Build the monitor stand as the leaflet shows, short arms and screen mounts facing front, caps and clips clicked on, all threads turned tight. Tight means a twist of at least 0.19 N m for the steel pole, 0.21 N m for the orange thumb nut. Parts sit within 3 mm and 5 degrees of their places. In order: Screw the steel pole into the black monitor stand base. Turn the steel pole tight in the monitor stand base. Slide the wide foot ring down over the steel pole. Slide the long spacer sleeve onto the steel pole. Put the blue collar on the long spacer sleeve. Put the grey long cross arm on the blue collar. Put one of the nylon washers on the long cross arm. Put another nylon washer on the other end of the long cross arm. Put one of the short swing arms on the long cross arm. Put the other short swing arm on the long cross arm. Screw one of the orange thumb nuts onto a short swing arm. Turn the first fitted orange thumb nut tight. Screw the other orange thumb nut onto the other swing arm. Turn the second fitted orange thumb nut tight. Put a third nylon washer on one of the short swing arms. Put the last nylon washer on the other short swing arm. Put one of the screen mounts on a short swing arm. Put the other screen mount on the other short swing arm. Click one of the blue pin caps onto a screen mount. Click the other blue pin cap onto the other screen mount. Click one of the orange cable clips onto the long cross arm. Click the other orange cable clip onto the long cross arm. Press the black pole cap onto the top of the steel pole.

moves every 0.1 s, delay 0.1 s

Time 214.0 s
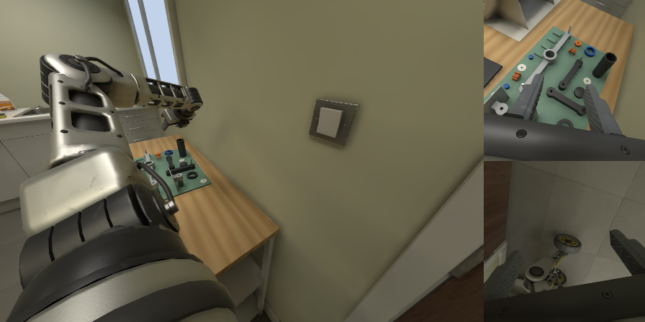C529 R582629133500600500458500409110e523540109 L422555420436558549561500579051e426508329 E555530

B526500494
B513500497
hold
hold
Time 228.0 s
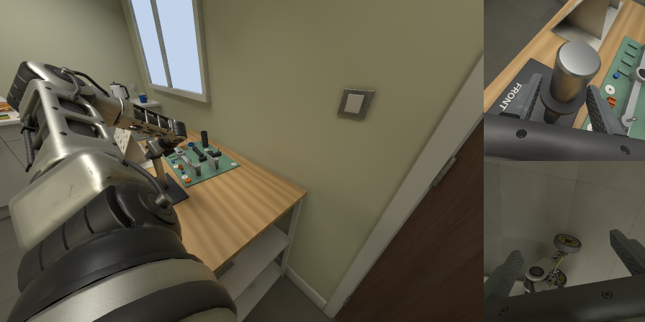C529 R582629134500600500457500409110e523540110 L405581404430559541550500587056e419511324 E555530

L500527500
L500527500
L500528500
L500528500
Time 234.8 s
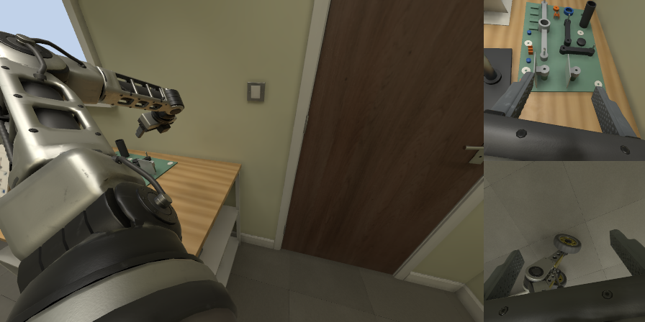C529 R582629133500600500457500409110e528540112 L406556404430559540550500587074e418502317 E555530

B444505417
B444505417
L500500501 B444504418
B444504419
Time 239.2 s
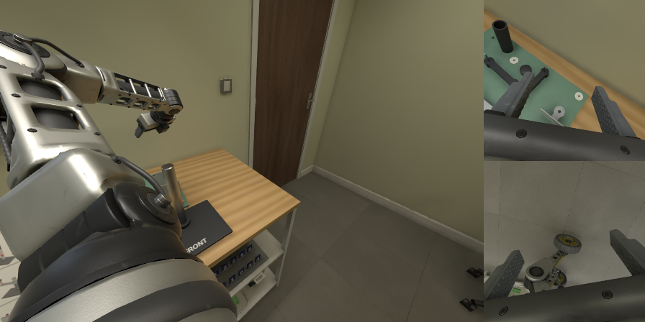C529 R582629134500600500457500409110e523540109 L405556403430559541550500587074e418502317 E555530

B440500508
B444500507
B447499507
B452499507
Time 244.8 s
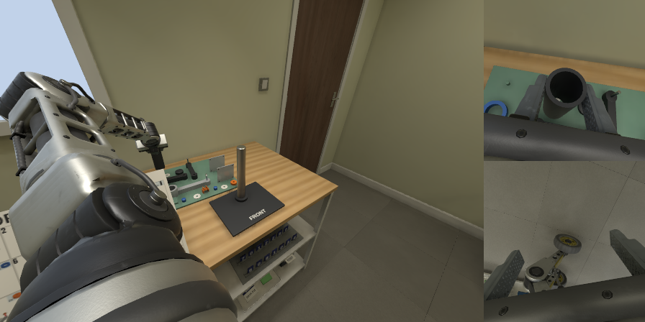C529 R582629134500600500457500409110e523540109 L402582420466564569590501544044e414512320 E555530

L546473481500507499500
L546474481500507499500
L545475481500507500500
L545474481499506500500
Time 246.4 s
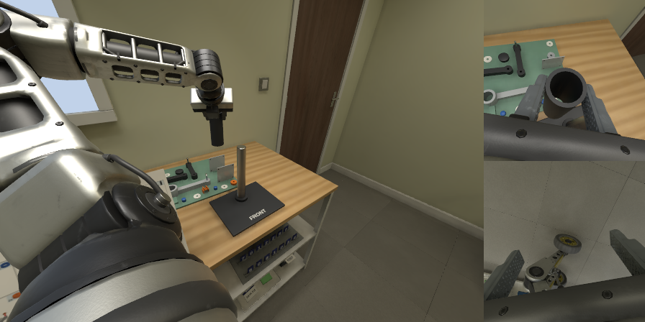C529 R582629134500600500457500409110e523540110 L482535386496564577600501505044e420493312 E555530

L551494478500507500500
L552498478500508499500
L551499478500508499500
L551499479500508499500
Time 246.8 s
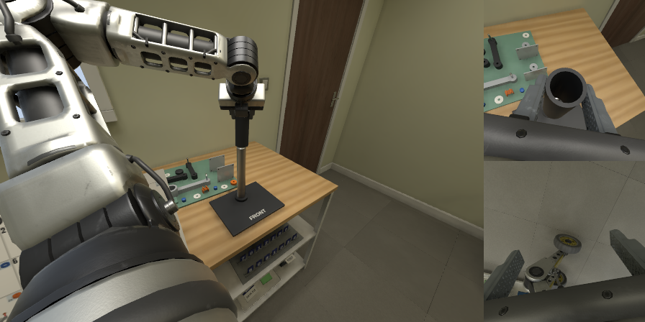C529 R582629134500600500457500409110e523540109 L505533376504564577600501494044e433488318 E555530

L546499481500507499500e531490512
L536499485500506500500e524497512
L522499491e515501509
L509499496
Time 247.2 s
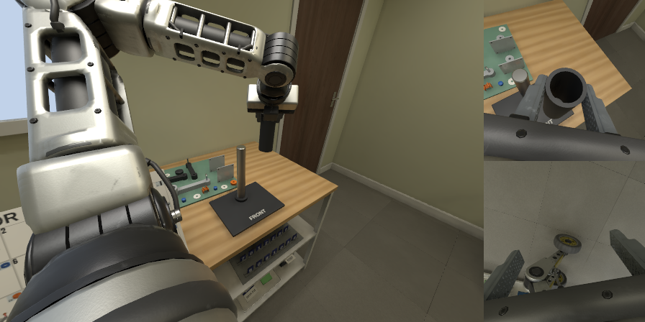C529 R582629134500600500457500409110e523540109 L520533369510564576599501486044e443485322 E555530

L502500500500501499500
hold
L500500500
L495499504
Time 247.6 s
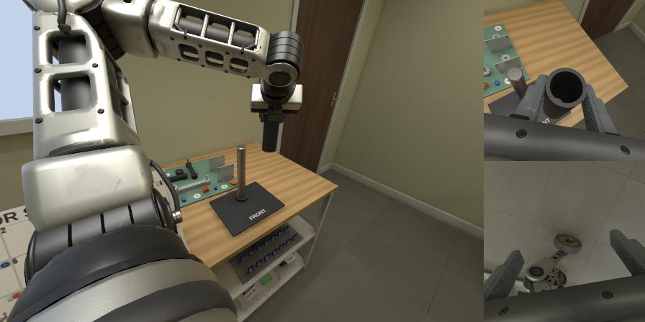C529 R582628134500600500457500409110e523540109 L521533369511564576599500486044e444486323 E555530

L485500512
L476501520
L471501524
L470500525501499500500
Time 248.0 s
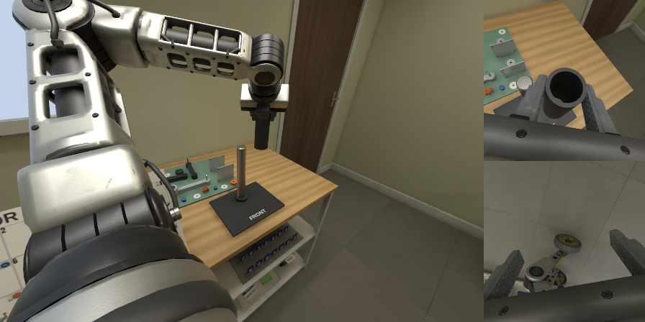C529 R582629134500600500457500409110e523540109 L512534377511564576599500485044e434493324 E555530

L469501525
L473504522
L480507517500500500500
L487509510
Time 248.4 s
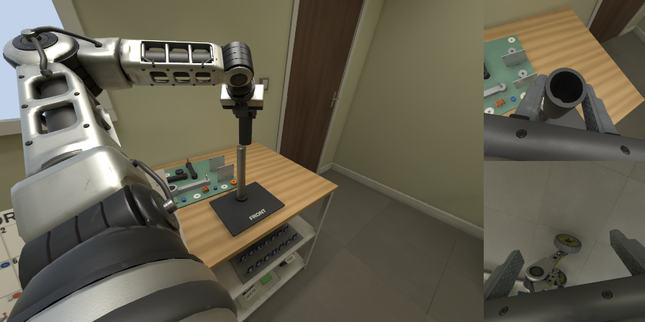C529 R582628134500600500457500409110e523540109 L500535386511564576599500486044e425502325 E555530

L495509504
L499509501
L500509500
L500509499
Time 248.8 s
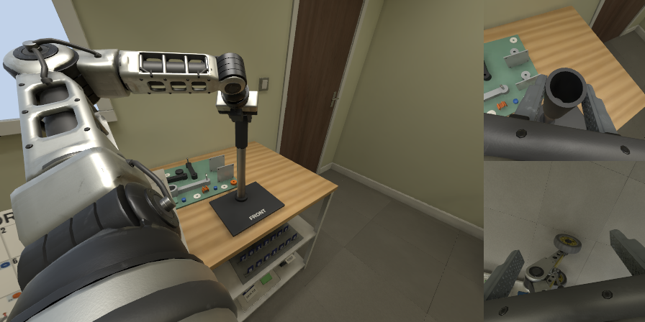C529 R582629134500600500457500409110e523540109 L499539388511564576599500486044e424505325 E555530

L500509499
L500507501
L500503500
hold
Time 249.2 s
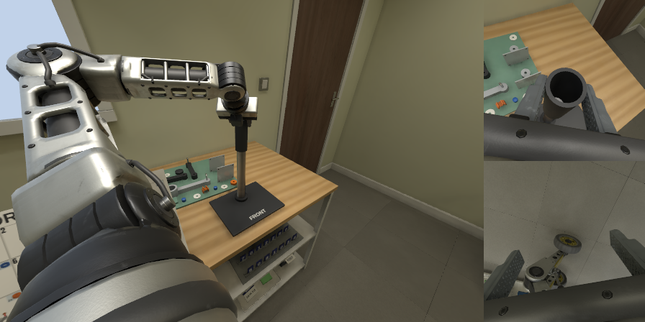C529 R582629134500600500457500409110e523540110 L499542387511564576599500486044e424505325 E555530

hold
hold
hold
L500499500
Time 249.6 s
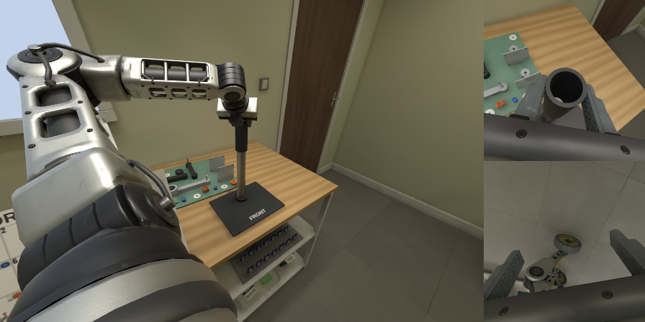C529 R582629134500600500457500409110e523540109 L499542387511564576599500486044e424505325 E555530

hold
L500499500
hold
hold
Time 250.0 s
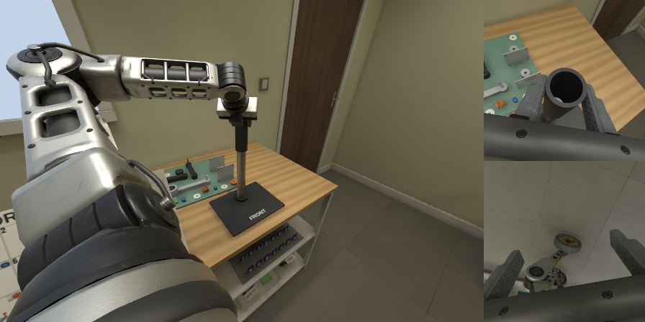C529 R582629134500600500457500409110e523540109 L499542387511564576599500486044e424505325 E555530

L500508500
L500518500
L500524500
L500526500
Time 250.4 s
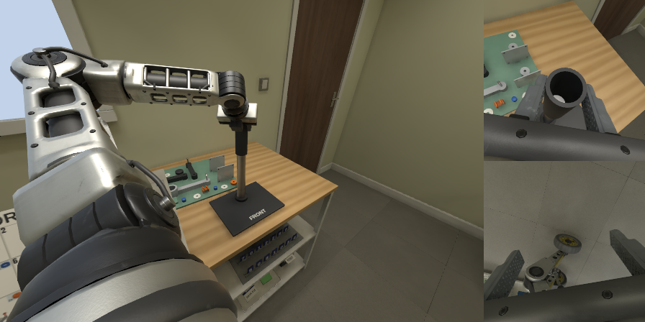C529 R582629134500600500457500409110e523540109 L499549387511564576599500486044e424507326 E555530

L501527500
L500527500
L500527500
L500527501
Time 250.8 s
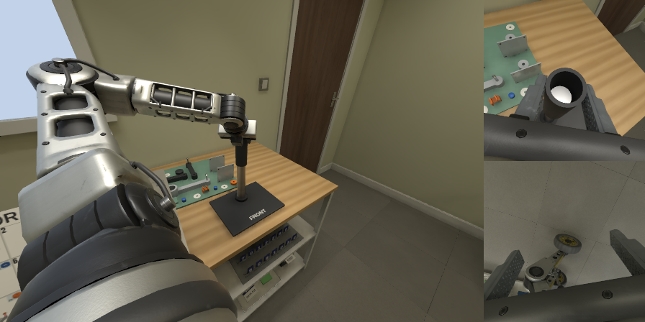C529 R582629134500600500457500409110e523540110 L499561387511564576599500486044e424511329 E555530

L500526501
L500526500
L500527501
L501528501
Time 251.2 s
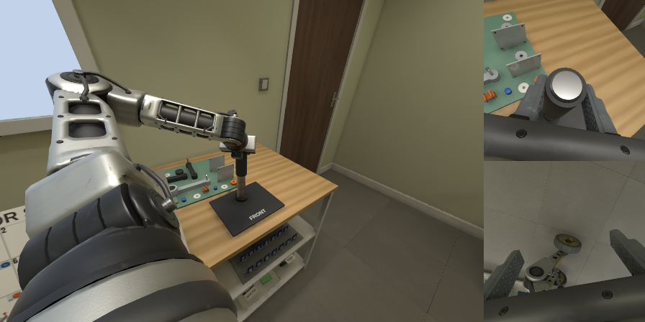C529 R582629134500600500457500409110e523540110 L499573387511564576599500486044e426515332 E555530

L500526501
L500527501
L500527501
L500527501
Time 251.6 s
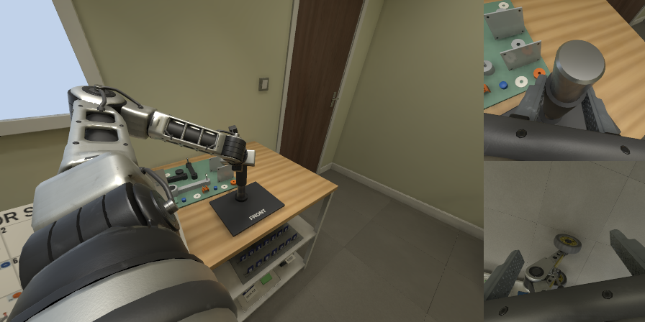C529 R582629134500600500457500409110e523540110 L499583387511564576599500486044e427520334 E555530

L500526501
L500526501
L500521501
L500515501
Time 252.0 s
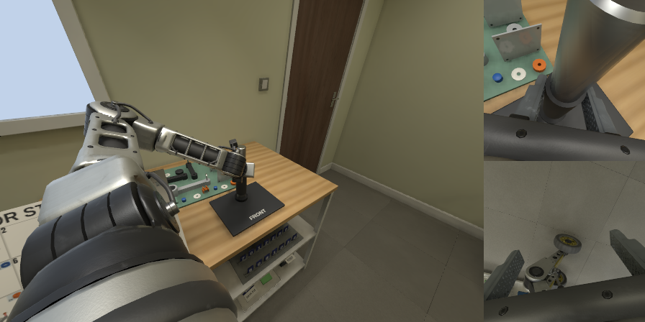C529 R582629134500600500457500409110e523540110 L499595387511564576599500486044e428529337 E555530

L500510501
L501509501
hold
hold
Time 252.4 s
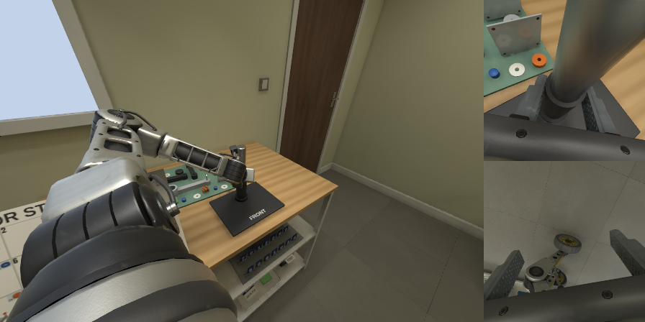C529 R582629134500600500457500409110e523540110 L499599387511564576599499486044e429532338 E555530

L500500500
hold
hold
hold
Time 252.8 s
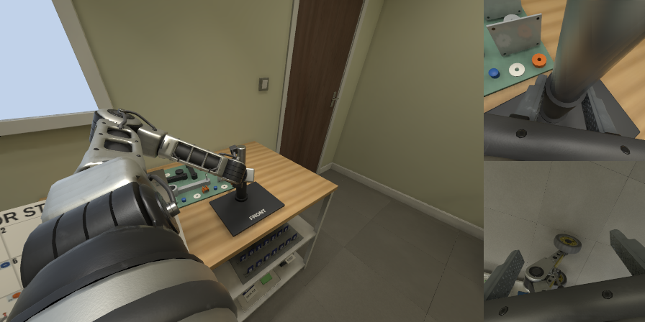C529 R582629134500600500457500409110e523540110 L499599387511564576599499486044e429531337 E555530

L500500500500500500517
hold
hold
hold
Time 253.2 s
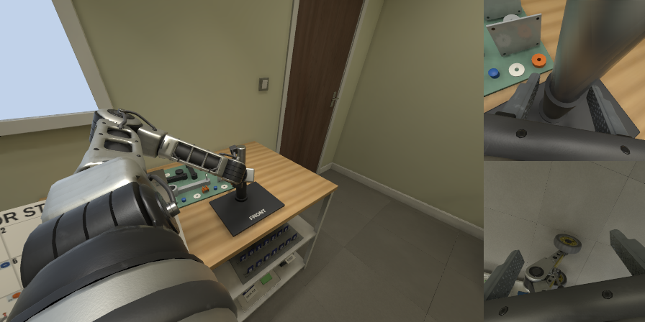C529 R582629134500600500457500409110e523540110 L499599387511564576599499486061e429531337 E555530

hold
L500491501
L500478501500500501500
L501465500
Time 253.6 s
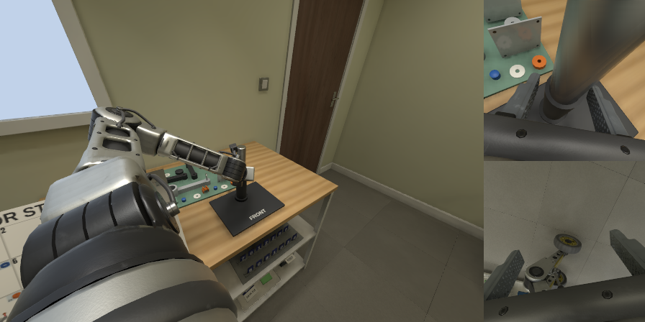C529 R582628134500600500457500409110e523540109 L499594388511564576599500486061e428528337 E555530

L501456500
L500452500
L500451500
L500452500
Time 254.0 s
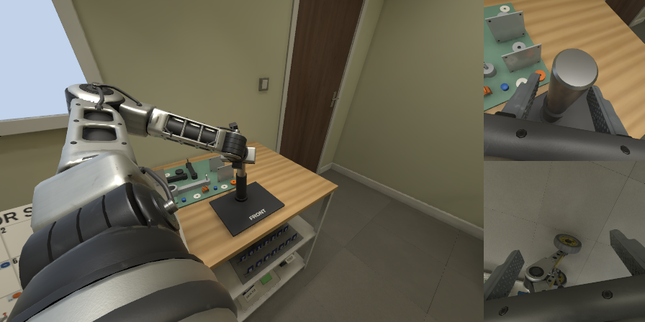C529 R582629134500600500457500409110e523540110 L499574387511564576599500486061e426516332 E555530

L500454500
L500462500
L500471500
L500484501
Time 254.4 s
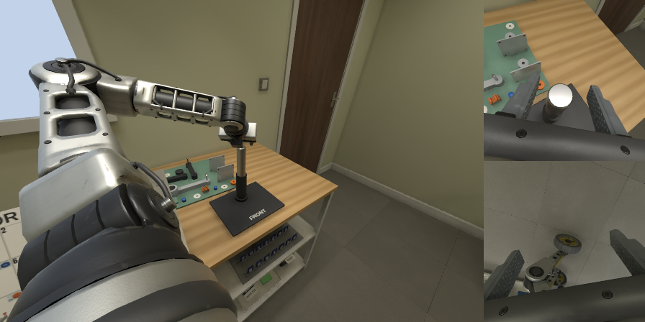C529 R582629134500600500457500409110e523540110 L499558387511564576599500486061e425509328 E555530

L500494501
hold
hold
hold
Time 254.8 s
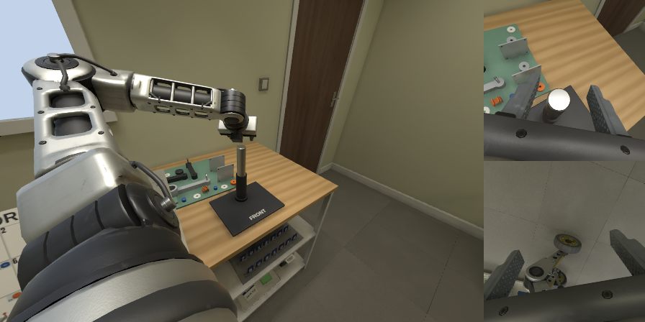C529 R582629134500600500457500409110e523540110 L499555387511564576599500486061e424508327 E555530

B499500495
B498500485
B496500473
L501500499 B495500461
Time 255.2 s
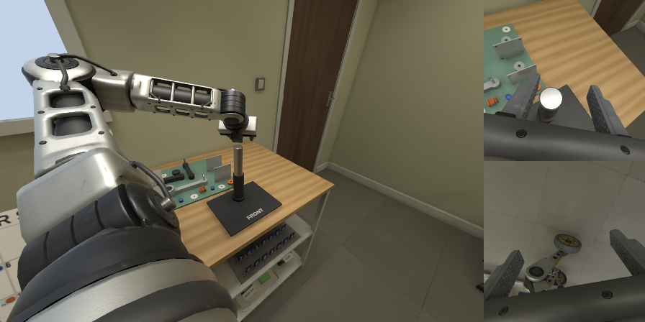C529 R582629134500600500457500409110e523540109 L499555387511564576599500486061e424508327 E555530

R499500499 L501500499 B493500450
L501500500 B492501442
L501500500 B491501435
B491501429
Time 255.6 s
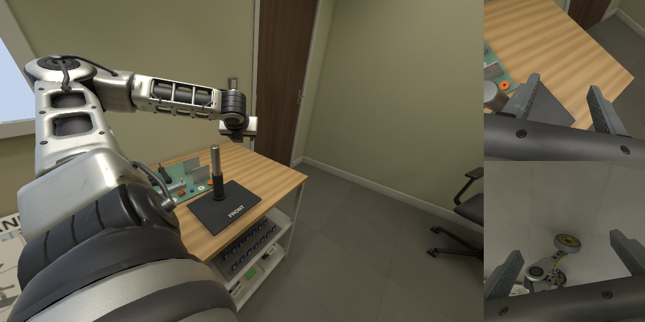C529 R582628133500600500457500409110e523540110 L499555387511564576599500486061e425508328 E555530

B490500426
B490500425
R499500499 L500500500500501499500 B490501426
B490501429
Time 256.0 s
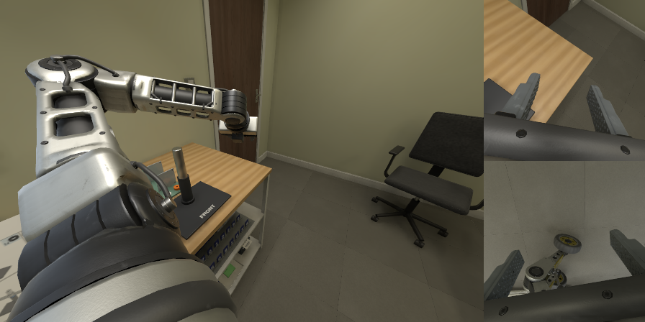C529 R581629133500600500458500409110e522540110 L499555387511564576599500486061e424508328 E555530

L500500500500500500500 B491501434
B492500440
R501500501 L500500500 B493500449
B495500460
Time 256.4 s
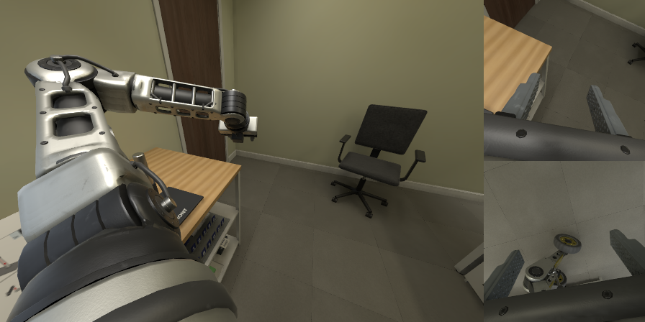C529 R581629133500600500457500410110e525540111 L500555387511564576599500486061e423508327 E555530

B496500471
B498500483
R501500501 L498500500 B499500495
B498500508
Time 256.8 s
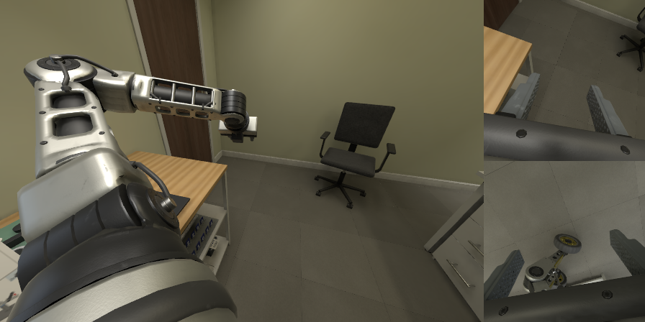C529 R582629133500600500457500410110e523540110 L499555387511564576599500486061e424508328 E555530

B495500521
B492500533
R500500500 L498500500 B490500544
B487500554
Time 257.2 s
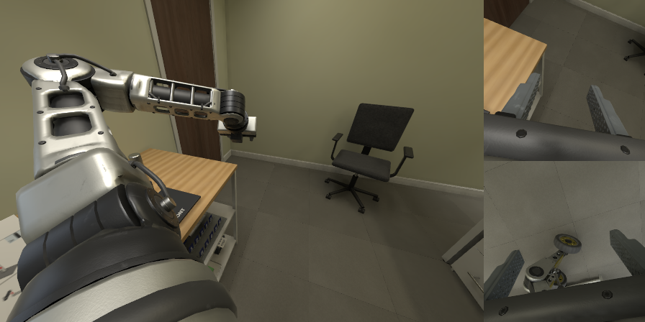C529 R582628134500600500458500409110e523540109 L499555387511564576599500486061e424508327 E555530

R501500501 B485499562
B484499568
L499499500500499500500 B483499573
B483499575
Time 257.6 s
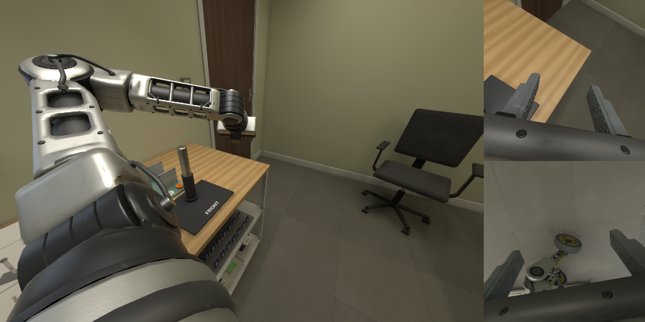C529 R582629134500600500457500409110e523540109 L498555387511564576599500486061e424508327 E555530

B483498574
B483499571
B484499567
B486499561
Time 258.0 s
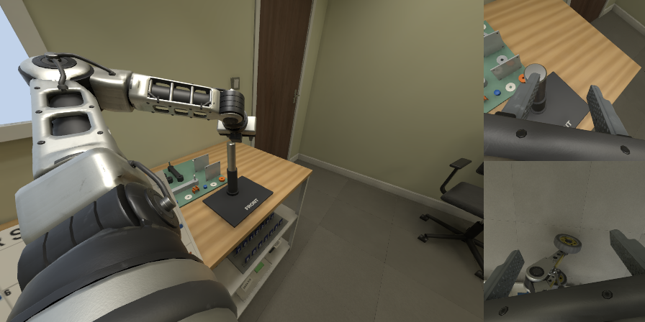C529 R582628134500600500457500409110e523540109 L498555387511564576599500486061e424508327 E555530

B488499553
L501500499 B490500542
L501500500 B493500531
R499500499 B496500519
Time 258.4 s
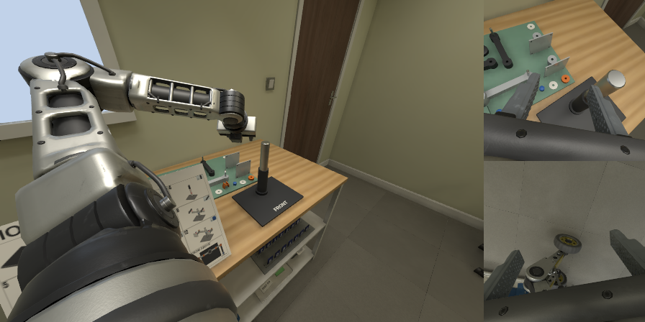C529 R582628134500600500457500409110e522540109 L498555387511564576599500486061e426508328 E555530

L502501500
L502501500500501500500
hold
hold
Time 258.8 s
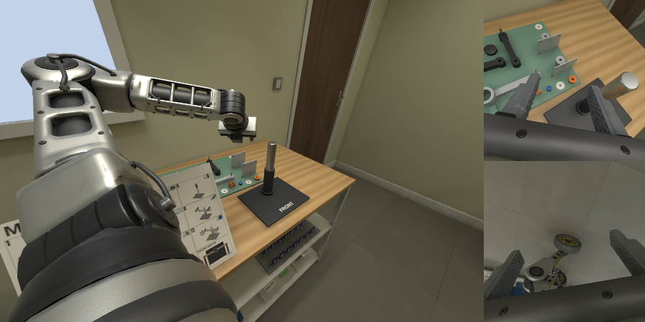C529 R582628134500600500458500409110e523540109 L499555387511564576599500485061e424508327 E555530

hold
L486506503499497500507
L470512507498494500500
L458516510498491500500
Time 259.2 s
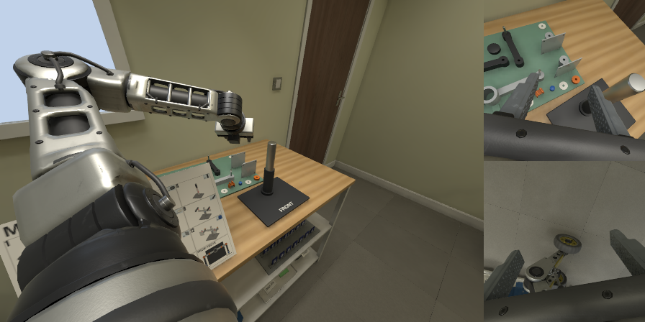C529 R582629134500600500457500409110e523540109 L493558389508565576599500490068e422506324 E555530

L451520511498489500500
L448521512497489501500
L447521512497489501500
L447521511497489500500
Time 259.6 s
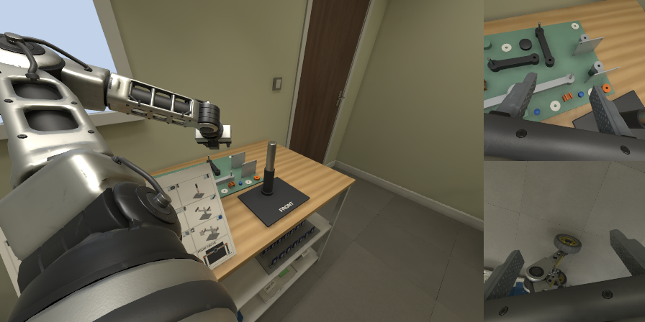C529 R582629134500600500457500409110e523540110 L470567394495568573600500506068e418502317 E555530

L447521511498488500500
L448521512498488500500
L449523511497489499500
L450526511497489499500
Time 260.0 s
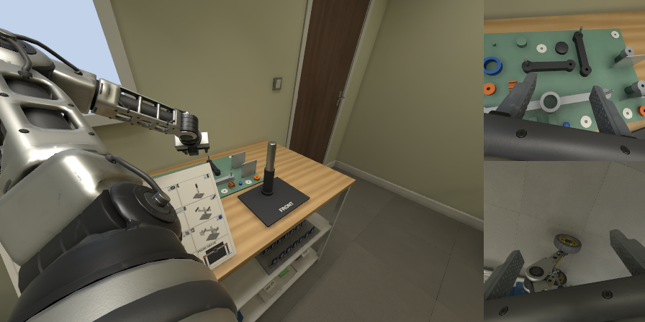C529 R582629134500600500457500409110e523540109 L447577400484571569597500524068e416501314 E555530

L452529510498490500500e497511506
L455533509498490500500e498515509
L457535509498490500500e500517512
L458536509498491499500
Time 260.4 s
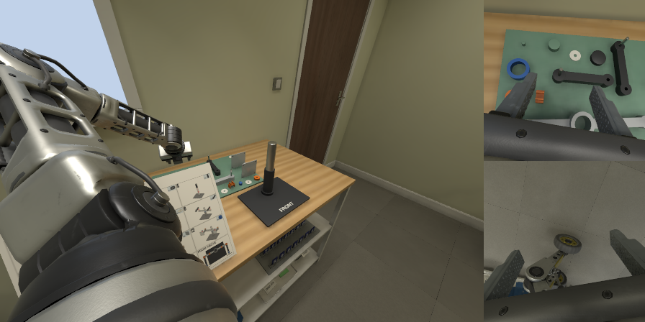C529 R582628134500600500457500409110e523540109 L426591404474573563592500538068e416507318 E555530

L458536509498491499500
L458536509498491499500
L460534508498491499500
L467528507498493500500
